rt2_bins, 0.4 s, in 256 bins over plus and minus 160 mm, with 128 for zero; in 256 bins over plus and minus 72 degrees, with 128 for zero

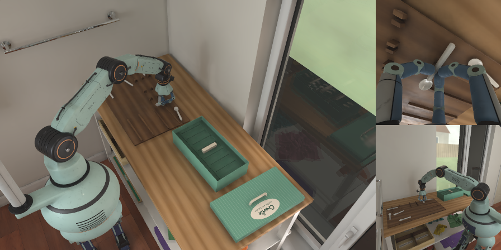R 242 -605 33, 0 0 -100, -100 0 0, 5, tips 0 -15 133, 6 5 133, -6 5 132. Base. Camera -956 -32 1274, 58 -35 -73, -52 -85 0

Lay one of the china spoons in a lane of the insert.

0 128 128 144 128 128 128 255 128 128 128 128 128 128 128 128 128 128 128 128
